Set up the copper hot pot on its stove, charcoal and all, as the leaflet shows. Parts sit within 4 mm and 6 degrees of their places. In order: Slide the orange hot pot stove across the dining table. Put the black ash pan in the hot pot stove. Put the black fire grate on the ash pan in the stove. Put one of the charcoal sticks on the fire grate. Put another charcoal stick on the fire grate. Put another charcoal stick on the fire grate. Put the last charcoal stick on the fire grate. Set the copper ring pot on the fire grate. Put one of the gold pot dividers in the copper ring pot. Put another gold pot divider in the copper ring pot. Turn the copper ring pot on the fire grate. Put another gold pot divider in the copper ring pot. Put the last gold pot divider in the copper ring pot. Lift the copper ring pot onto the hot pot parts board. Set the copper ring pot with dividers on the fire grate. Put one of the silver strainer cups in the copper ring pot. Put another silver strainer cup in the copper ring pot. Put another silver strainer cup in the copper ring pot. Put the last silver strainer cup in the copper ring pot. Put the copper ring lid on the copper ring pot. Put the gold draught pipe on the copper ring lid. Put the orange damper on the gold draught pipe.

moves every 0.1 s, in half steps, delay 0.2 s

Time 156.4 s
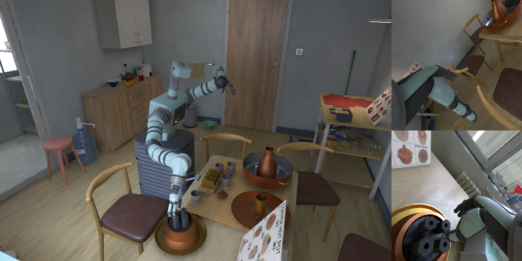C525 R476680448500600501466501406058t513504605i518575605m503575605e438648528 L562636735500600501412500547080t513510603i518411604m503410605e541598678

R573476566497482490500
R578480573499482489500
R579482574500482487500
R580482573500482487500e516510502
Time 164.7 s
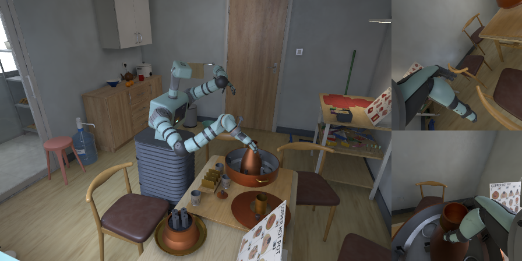C525 R567651526554582520536500407048t510508604i517567605m502570605e470657538 L563636734500600501412500547080t513510603i518411604m503410605e541598678

R417470441500518500500e446490476
R417470441499518502500e446488478
R417470438499518502500e446486481
R417470438500520500500e447486484
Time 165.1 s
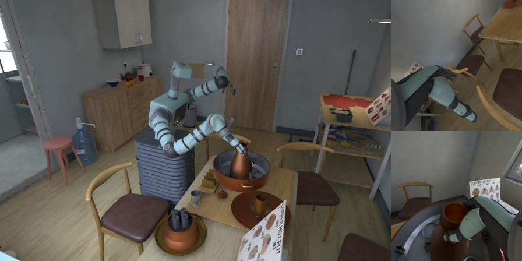C525 R548647510556582512521500402048t511508605i516567605m502570605e457655533 L563636734500600501412500547080t513510603i518411604m503410605e541598678

R417470441500520500500e447484487
R419470442499518502500e450484489
R419470442499518502500e451484492
R419472442500518500500
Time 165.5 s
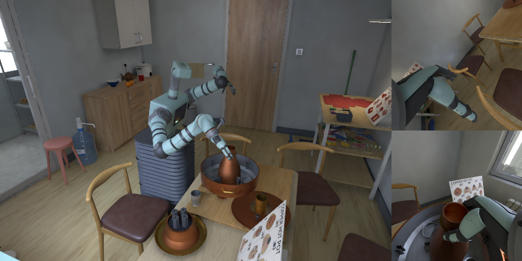C525 R531643496557582504507500400048t512508605i516567605m502570605e444652529 L563636734500600501412500547080t513510603i518411604m503410605e541598678

R419470442500518500500
R416472442499518502500
R417472443499520502500
R419472442500520500500
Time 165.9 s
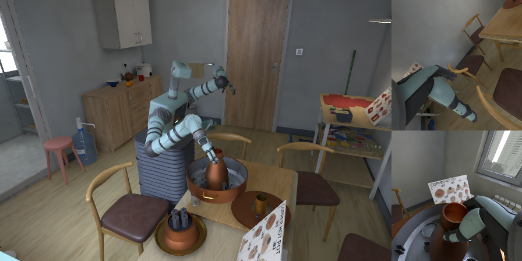C525 R516640483558582498496501400048t512508605i516567605m502570605e433649528 L563636734500600501412500547080t513510603i518411604m503410605e541598678

R419472442500518500500
R422476447499518502500
R427478451499518502500
R432486454499516502500
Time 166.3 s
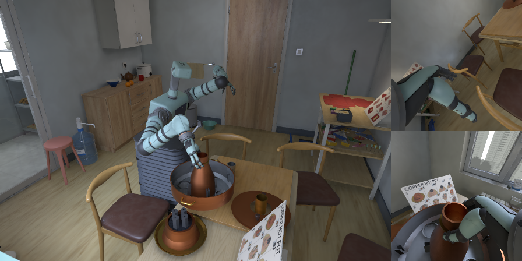C525 R498637469557582490482501402048t512508605i516567605m502570605e426646528 L563636734500600501412500547080t513510603i518411604m503410605e541598678

R436496458497514500500
R446506466498512499500
R455514473500512500500
R463522482
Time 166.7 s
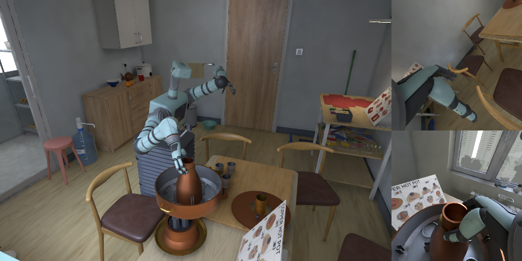C525 R483638457555582483471500404048t511508605i516567605m502570605e422647529 L562636734500600501412500547080t513510603i518411604m503410605e541598678

R471528488499506502500
R479532494
R486532499500504500500
R490528503
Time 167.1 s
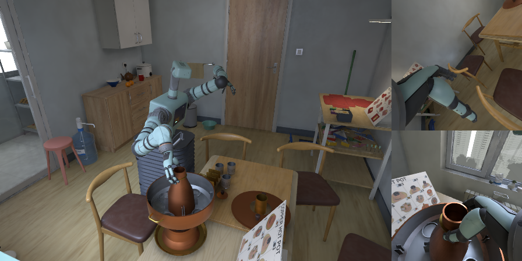C525 R478645452554582481466500406048t512508605i516567605m502570605e420652530 L563636734500600501412500547080t513510603i518411604m503410605e541598678

R495522504
R496512505
R495506506
R495500509
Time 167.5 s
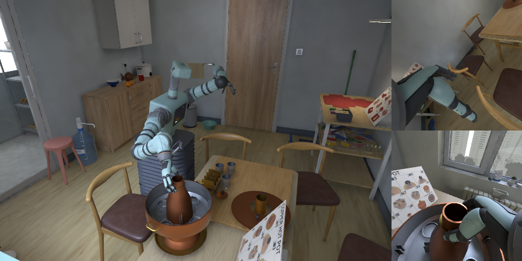C525 R477654451553582480465500406048t512508605i516567605m502570605e419657531 L562636734500600501412500547080t513510603i518411604m503410605e541598678

R497494508
hold
R495488506
hold
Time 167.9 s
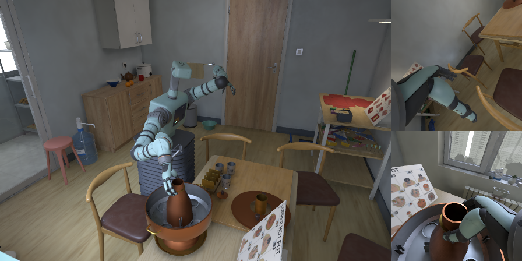C525 R477657451553582480465500406048t512508605i516567605m502570605e418658532 L562636734500600501412500547080t513510603i518411604m503410605e541598678

hold
hold
hold
R498484509
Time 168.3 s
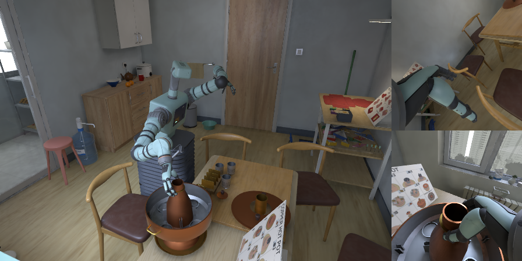C525 R477657451553582480465500406048t512508605i516567605m502570605e418658532 L563636734500600501412500547080t513510603i518411604m503410605e541598678

R499482512
hold
R495484509
hold
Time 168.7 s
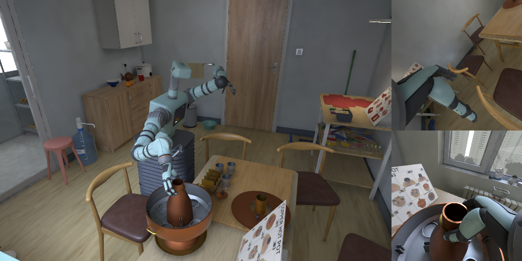C525 R477657452553582480465500406048t512508605i516567605m502570605e418658532 L563636734500600501412500547080t513510603i518411604m503410605e541598678

hold
R498488506
R498496506
R498504506
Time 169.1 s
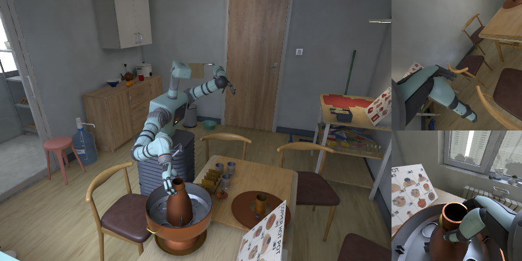C525 R477657452553582480465500406048t512508605i516567605m502570605e418658532 L562636734500600501412500547080t513510603i518411604m503410605e541598678

R498506506498498499500
R498504506
hold
R497488508
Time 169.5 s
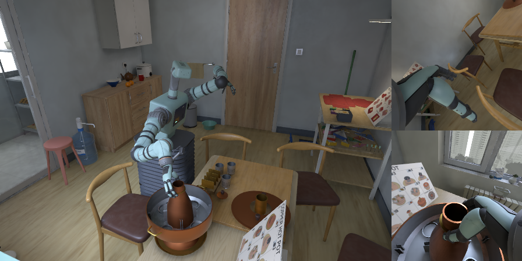C525 R477661452554582481466500406048t512508605i516567605m502570605e417661533 L563636734500600501412500547080t513510603i518411604m503410605e541598678

hold
hold
R495494506499500502500
R495502506
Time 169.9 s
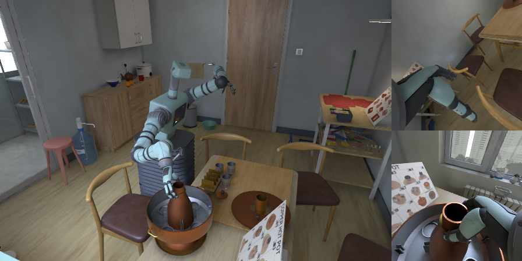C525 R477661452554582481466500406048t512508605i516567605m502570605e417661533 L563636734500600501412500547080t513510603i518411604m503410605e541598678

R496498505
hold
R496494505502502501500
hold
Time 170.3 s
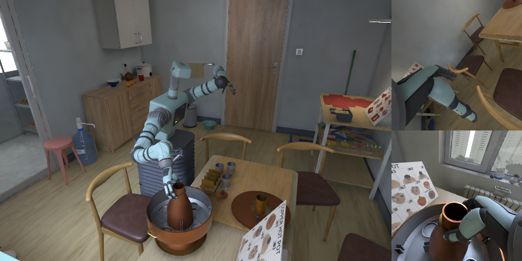C525 R477662452553582480466499406048t513508605i516567605m502570605e417661533 L562636734500600501412500547080t513510603i518411604m503410605e541598678

R498494506500500500500
hold
R496488505t503543486m501482495
hold
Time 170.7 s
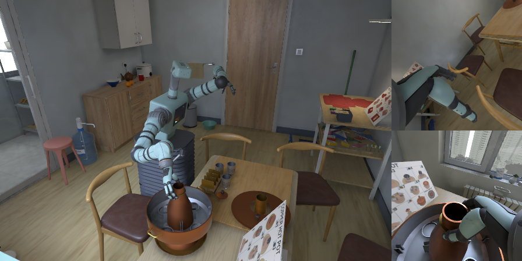C525 R477662452553583480466499406048t513508605i517567605m502570605e417661533 L562636734500600501412500547080t513510603i518411604m503410605e541598678

hold
hold
R495486506
hold
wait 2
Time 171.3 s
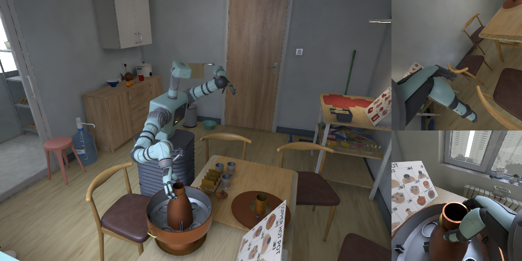C525 R477662452553583480465500406048t512508605i516567605m502570605e417661533 L562636734500600501412500547080t513510603i518411604m503410605e541598678

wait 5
R498494506t501525495i501484497m501490498
Rt500502500i500498500m500499500
Rt500499500i500501500m500501500
Rt500499500i499501500m500502500
Rt500499500i500501500m500502500
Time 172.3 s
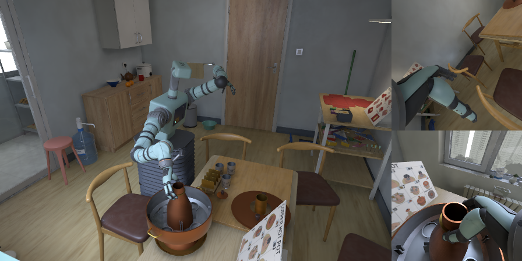C525 R477662452553582480465500406052t512506604i516569605m502571605e417661533 L562636734500600501412500547080t513510603i518411604m503410605e541598678

Rt500498500i500501500m500502500
Rt501493499i500507500m500507500
Rt501490500i501513500m501512500
Ri502514499m501511500
Ri501506500m501505500
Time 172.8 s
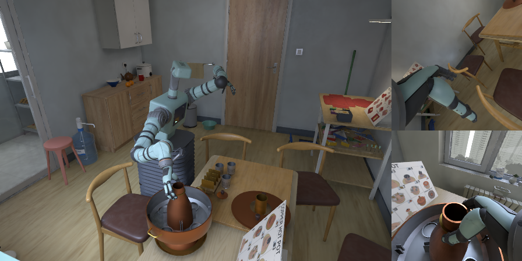C525 R477662452553582480466500406066t512499604i516578605m502579605e417661533 L562636735500600501412500547080t513510603i518411604m503410605e541598678

Rt500499500i501500500m501500500
Rt500501500
hold
Rm500499500
hold
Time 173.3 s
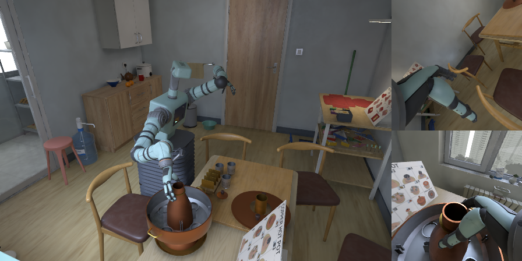C525 R477662452553583480466500406074t512496604i518583605m503583605e417661533 L562636735500600501412500547080t513510603i518411604m503410605e541598678

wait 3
R499496502
R500498500
hold
hold
R499482502
R502466501
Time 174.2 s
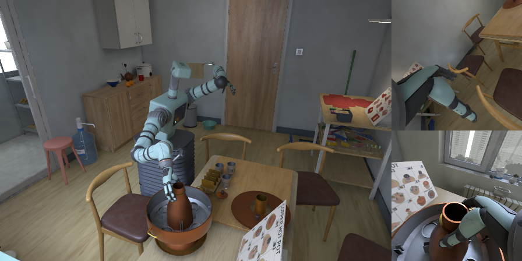C525 R477662452553583480465500406074t512496604i518583605m503583605e417661533 L562636734500600501412500547080t513510603i518411604m503410605e541598678

R500448503
R498436503
R499442504
R499458504
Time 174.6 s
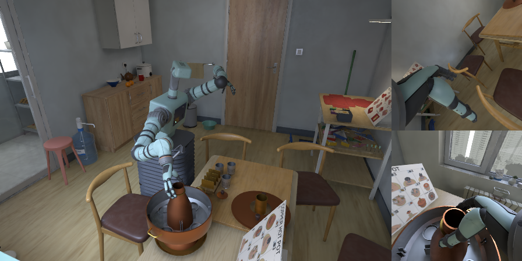C525 R477655452553583480466500406074t512496604i518583605m503583605e419656531 L562636734500600501412500547080t513510603i518411604m503410605e541598678

R499476502
R499490502
hold
hold
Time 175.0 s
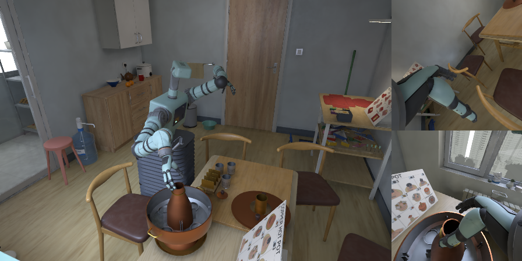C525 R477648452553583480465500406074t512496604i518583605m503583605e420652530 L562636734500600501412500547080t513510603i518411604m503410605e541598678

R501478506t500506500i500494500m500495500
R501464508500498500500t500512500i500488500m500489500
R505468519500482503500t500512500i500488500m500488500
R511480529502464507500t500512500i500488500m500488500
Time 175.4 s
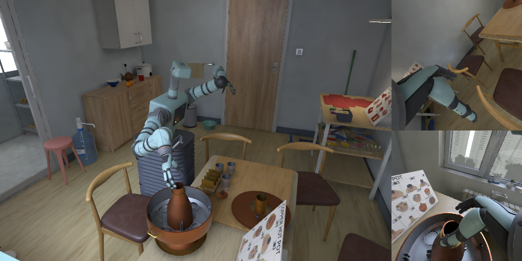C525 R478643453553583482468500405058t513504605i518574605m503575605e421650530 L562636735500600501412500547080t513510603i518411604m503410605e541598678

R516496538501450508500t500512500i500488500m500488500
R518510545500444510500t500511500i500488500m500488500
R522516547501442511500t500510500i500488500m500488500
R523518548499440512500t500509500i500495500m500494500
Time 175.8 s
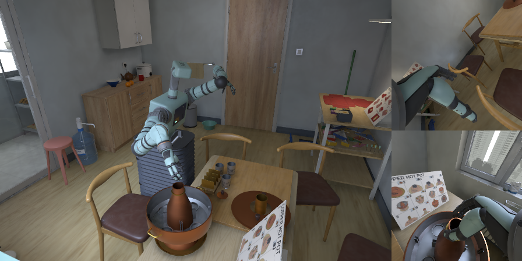C525 R481644460551586499500499400034t512516605i518561605m503562606e420651530 L562636735500600501412500547080t513510603i518411604m503410605e541598678

R524522551497440510500t500503500i500496500m500495500
R524526551497440510500t500504500i500498500
R522528550497440510500t501509497i500492498m500496498
R524530551495440509500t500502500i500499500m500499500e523518500
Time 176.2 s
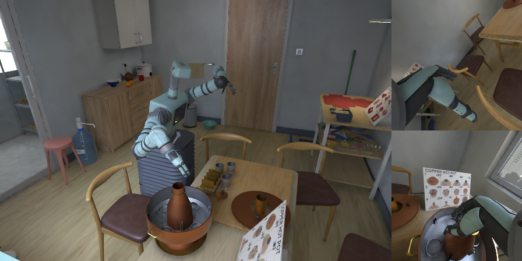C525 R487650473537591520549499413018t513524605i518554605m503554606e421654530 L562636735500600501412500547080t513510603i518411604m503410605e541598678

R525532552494440508500e527520501
R526532551493440509500e524514501
R524530551492440507500e526514500
R522532553491440505500e527516501
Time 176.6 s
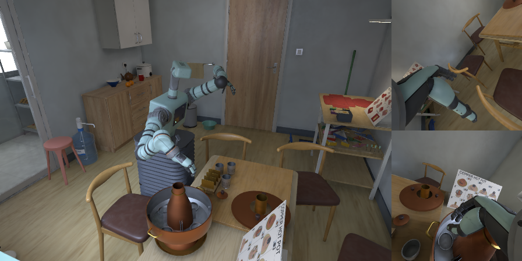C525 R492658483519594527582500443016t513525605i518553605m503554606e425658531 L562636734500600501412500547080t513510603i518411604m503410605e541598678

R524532554491440505500e529514502
R524530554490440503500
R524532554490440503500
R524532554489440501500
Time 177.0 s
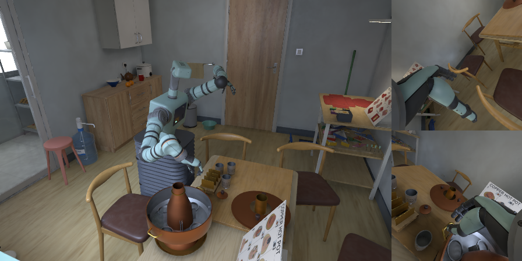C525 R497666494504597525599499485016t512525605i518553605m503554606e430661531 L562636735500600501412500547080t513510603i518411604m503410605e541598678

R524530554490440500500
R523530556490440500500e534518506
R523532556490442497500e534522509
R522530553491442495500e531518509
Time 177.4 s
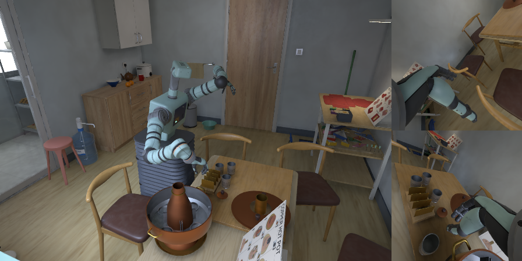C525 R501672504495598517597500525016t512525605i518553605m503554606e436665532 L562636735500600501412500547080t513510603i518411604m503410605e541598678

R521528552489442494500e531516509
R521530554491442493500e525512507
R521530554493440492500e518504503
R520532553493442492500e517498501
